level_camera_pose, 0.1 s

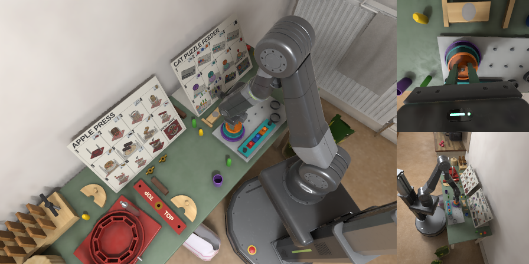R 126 988 537, 0 100 0, 61 0 80, 22. Base. Camera 1068, -3 89 45, 100 3 0
R532747384500600500561500580022 B500500500

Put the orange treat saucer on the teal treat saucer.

R532749384500600500561500580000
